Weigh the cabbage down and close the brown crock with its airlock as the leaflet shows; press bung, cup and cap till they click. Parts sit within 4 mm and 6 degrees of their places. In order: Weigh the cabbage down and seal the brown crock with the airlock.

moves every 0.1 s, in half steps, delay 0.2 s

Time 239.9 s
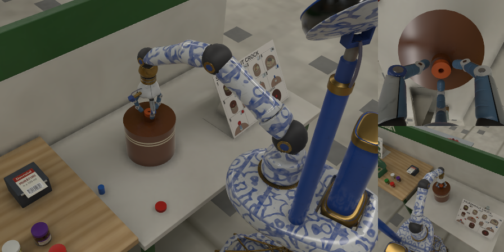C543 R471790579499600499468500595053t500466647i530518646m470517646e530694533

R506458502509504510500
R510460508513504516500
R514462512515506521500
R517460516519506523500
R521458522522508524500
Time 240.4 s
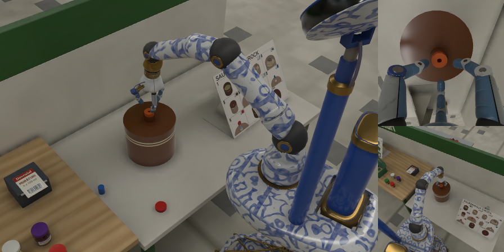C543 R472779581487599509472488595055t500464647i531518646m469518647e537684528

R524460525522508526500
R530458532522508524500
R536452539521510522500
R541446547520512519500
R547442559515514515500
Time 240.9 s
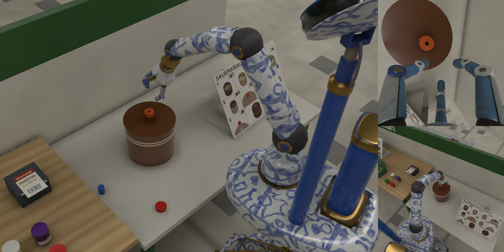C543 R479767590467589531485463592055t500464647i531518646m469518647e552672521

R548440561510514508500
R549440564506514502500
R549442564507514505500
R551444565509514510500
R553444565515514515500
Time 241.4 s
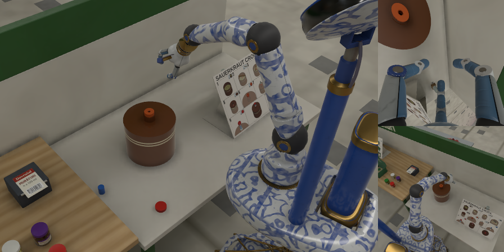C543 R493750607464582544500453588055t500464647i531518646m469518647e561667520

R551446565522514520500
R547450559521514522500
R544456551518512518500
R533466540516510513500
R523476529511506509500
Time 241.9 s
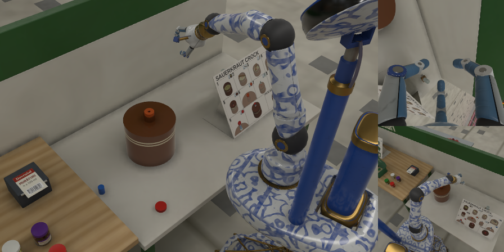C543 R506736624458567561520441578055t500464647i531518646m469518647e571664520

R511486515506504507500
hold
hold
hold
hold
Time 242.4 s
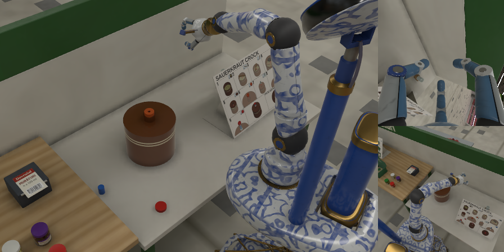C543 R509732628457561566526438574055t500464647i531518646m469518647e573664520

hold
B502498500
B509493500
B518485500
B526478500
B533474500
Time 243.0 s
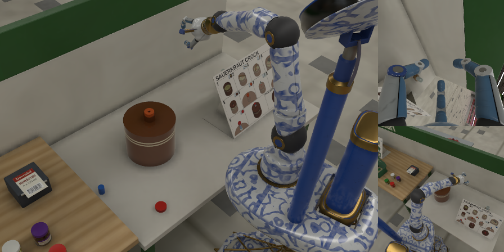C543 R508732633457561566526438574055t500464647i531518646m469518647e571664525

B537471500
B537469500
B535471500
B531475500
B525480500
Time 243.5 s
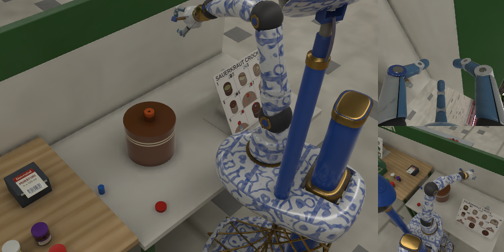C543 R500732657457561566526438574055t500464647i531518646m469518647e564664548

B516488500
hold
hold
hold
hold
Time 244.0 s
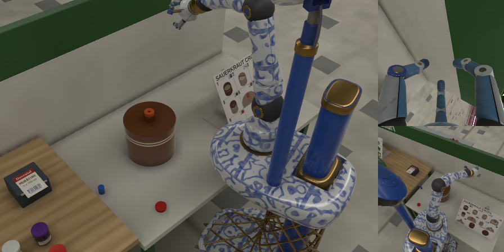C543 R496732665457561566526438574055t500464647i531518646m469518647e560664557

hold
hold
R515518506495498496500
R530538517490496492500
R542554524486494488500
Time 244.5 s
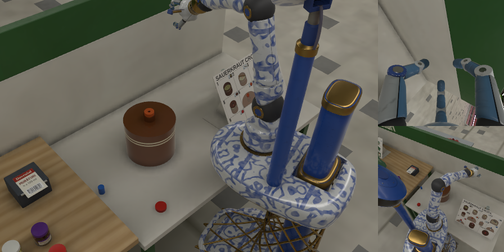C543 R498734665458563565525439575055t500464647i531518646m469518647e560664558

R551566528483494484500
R557572530481494483500
R559576531479492483500
R559578531483492484500
R559578531491494485500
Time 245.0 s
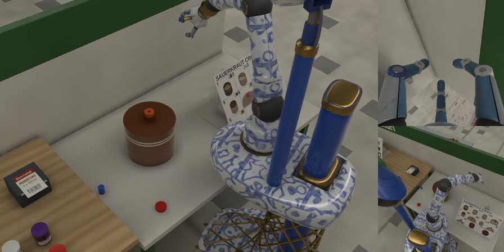C543 R514755673465580549510451587055t500464647i531518646m469518647e560669571

R559578529498494488500
R559578529503494488500
R561578530503494488500
R559578529500496485500
R559578531492496482500
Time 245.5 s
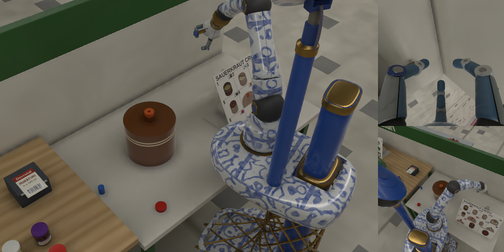C543 R529775681471584546500452588055t500464647i531518646m469518647e564677586

R555574529482496480500
R549566527476496479500
R543558527474498480500
R539554525471498481500
R536550522468496482500
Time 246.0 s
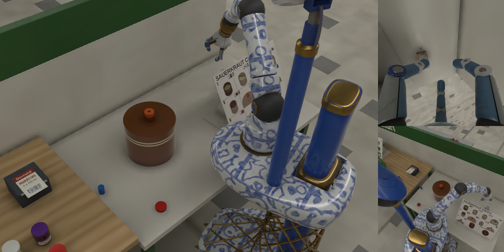C543 R544795688485594529489469594055t500464647i531518646m469518647e559692601

R534546518470496483500
R531542519475498487500
R526534515480498490500
R521526513486498492500
R510514506493498495500
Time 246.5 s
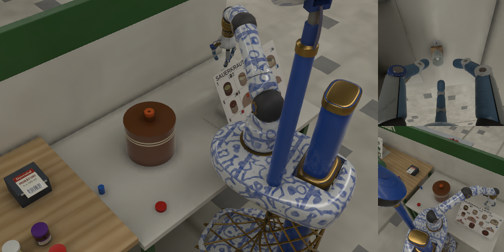C543 R554808692498600503484497599055t500464647i531518646m469518647e559715614

hold
hold
hold
hold
hold
hold
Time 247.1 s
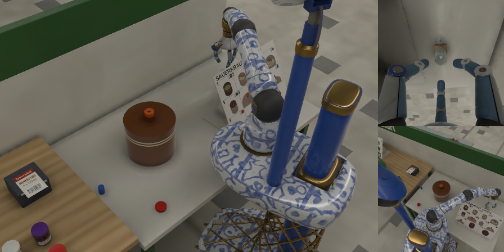C543 R555809693500600500483500599055t500464647i531518646m469518647e559720616

R497500501
hold
R500500500
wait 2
R501522498
R502546496
R501556498
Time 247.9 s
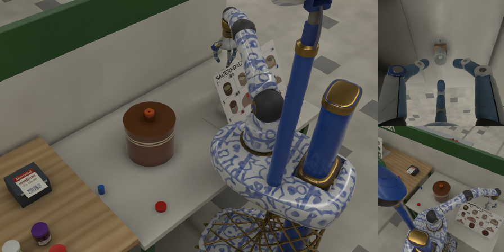C543 R555810693500600500483500599055t500464647i531518646m469518647e559721616

R499556497
R499546497
R500534500502500501500
R502518501
R500506500
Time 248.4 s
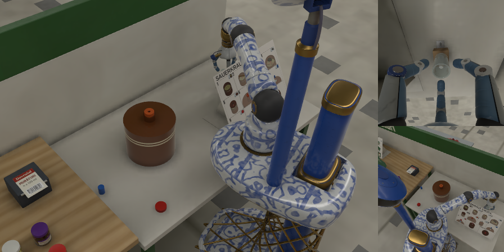C543 R555824692500600500483500599055t500464647i531518646m469518647e559729618

R500500500
Rt500503500i498499501m503498500
Rt500506500i496498501m505497500
Ri496498500
Rt500506500i495497500m505497500
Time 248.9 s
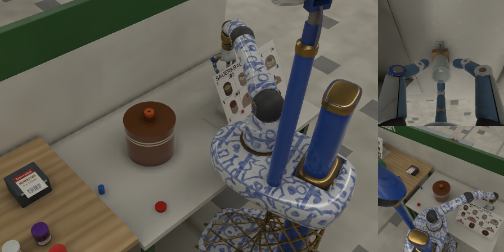C543 R555826692500600500483500599053t500466647i530517647m471517647e559729618

Rt500506500i495497500m505497500
Rt500506500i495497500m505497500
Rt500506500i495497500m505497500
Rt500501500i499499500m505497500
Rm505497499
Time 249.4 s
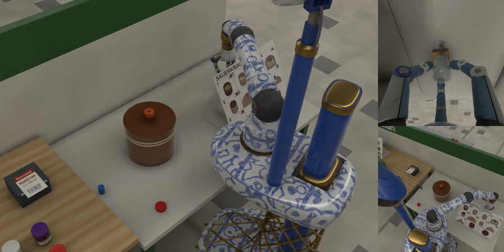C543 R555826692500600500483500599036t500475647i524514647m478513647e559729618

Rt500516493i481489490m517490490
Rt500528486i467481479m529483480
Rt500530484i464480476m531482477
Rt500528485m530483479
hold
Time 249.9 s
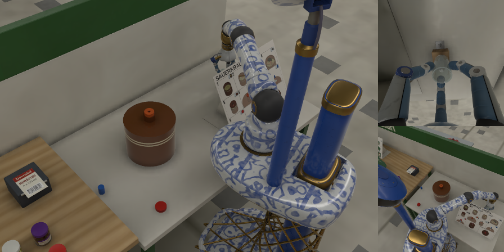C543 R555826692500600500483500599030t500477646i523514647m482510646e559729618

Ri466478477
hold
hold
R500480500
R500460500i467477476m531484479
R501452498
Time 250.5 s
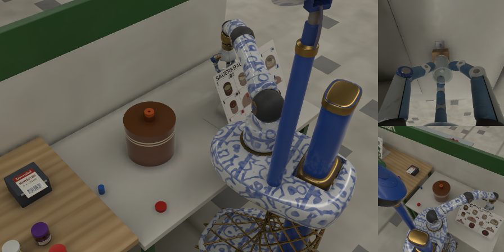C543 R555824692500600500483500599030t500478646i522514646m482510646e559728618

R499450497
R491450490
R484450480
R477448467t500529484i464476474m532483477
R469448455
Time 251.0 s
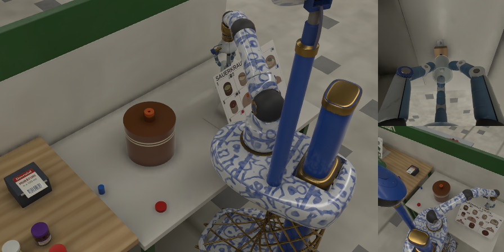C543 R553809689500600501483499599030t500478646i523514646m482510646e558716614

R460450444
R455452436t500532481i461474469m535481473
R449454429t500535477i458473464m538479468
R445458425t500536475i457472461m539478465
R445460423t500536476m539479466
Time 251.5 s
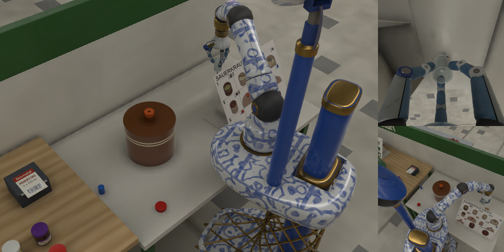C543 R542797675500600501483499599030t500478646i523513646m483510645e551696602

R445462423i457472462
R443466422
R442470422
R442470420
R442470420
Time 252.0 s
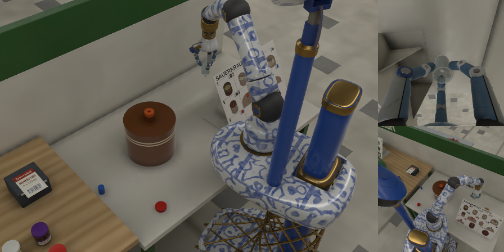C543 R526787653500600501483499599029t500479646i523514646m483511645e546682585

R442472422
R442474422
R442474420t501533479i459473465m537479470
R442474420t501530482i462474470m534481474
R442476420t501526486i467477477m529484481
